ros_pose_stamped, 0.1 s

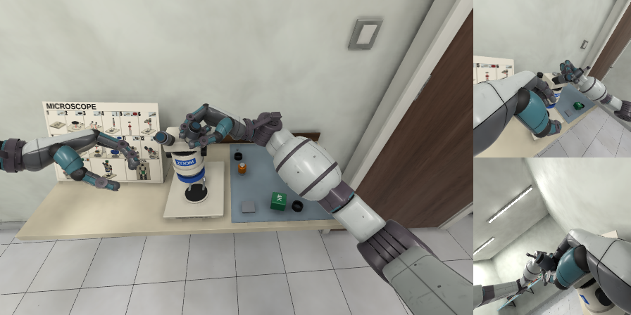R 635 91 1048, -77 63 -5, 54 70 47, 3, tips 23 42 152, 24 73 154, 9 56 79. L 564 245 1009, -22 -73 -64, -94 35 -7, 46, tips 21 -25 154, 33 -91 155, 9 -91 154. Base. Head -3 43. Camera 231 -4 1352, 73 -4 -68, -5 -100 0
right_pose: {position: {x: 0.6349, y: 0.0909, z: 1.0481}, orientation: {x: -0.070, y: -0.720, z: -0.383, w: 0.574}}
right_gripper: {position: 0.0026}
right_thumb: {thumb_x: 0.0228, thumb_y: 0.0417, thumb_z: 0.1523}
right_index: {index_x: 0.0244, index_y: 0.0733, index_z: 0.1537}
right_middle: {middle_x: 0.0089, middle_y: 0.0560, middle_z: 0.0785}
left_pose: {position: {x: 0.5641, y: 0.2450, z: 1.0085}, orientation: {x: 0.505, y: -0.752, z: 0.268, w: 0.329}}
left_gripper: {position: 0.0463}
left_thumb: {thumb_x: 0.0213, thumb_y: -0.0247, thumb_z: 0.1535}
left_index: {index_x: 0.0334, index_y: -0.0914, index_z: 0.1546}
left_middle: {middle_x: 0.0088, middle_y: -0.0913, middle_z: 0.1541}
base: {forward: 0.0000, left: 0.0000, turn_left: 0.000}
head: {pan: -0.051, tilt: 0.747}

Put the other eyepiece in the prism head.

right_pose: {position: {x: 0.6372, y: 0.0905, z: 1.0468}, orientation: {x: -0.071, y: -0.720, z: -0.384, w: 0.573}}
right_gripper: {position: 0.0000}
right_thumb: {thumb_x: 0.0227, thumb_y: 0.0546, thumb_z: 0.1484}
right_index: {index_x: 0.0256, index_y: 0.0639, index_z: 0.1505}
right_middle: {middle_x: 0.0089, middle_y: 0.0561, middle_z: 0.0785}
left_pose: {position: {x: 0.5617, y: 0.2407, z: 1.0322}, orientation: {x: 0.462, y: -0.801, z: 0.226, w: 0.306}}
left_gripper: {position: 0.0465}
left_thumb: {thumb_x: 0.0214, thumb_y: -0.0244, thumb_z: 0.1536}
left_index: {index_x: 0.0333, index_y: -0.0917, index_z: 0.1548}
left_middle: {middle_x: 0.0088, middle_y: -0.0914, middle_z: 0.1541}
base: {forward: -0.0001, left: 0.0001, turn_left: 0.000}
